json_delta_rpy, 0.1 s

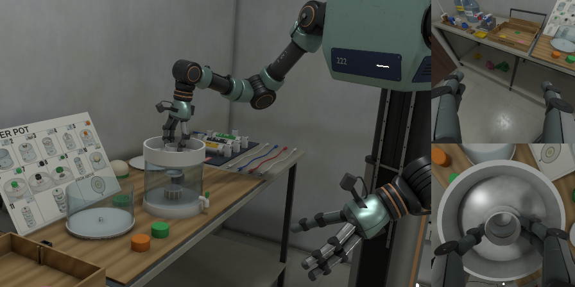R 470 -405 217, 13 -3 -99, 3 -100 4, 52, tips 0 -36 145, 12 32 147, -12 35 147. L 565 294 232, 71 -44 -55, -54 -84 -2, 126, tips 0 75 145, 12 -74 147, -12 -74 147. Base. Camera 1075 787 597, -52 -81 -27, -85 52 5

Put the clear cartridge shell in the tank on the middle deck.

{"right": {"position": {"x": 0.1, "y": -0.6, "z": -3.3}, "grip": 0.30}}
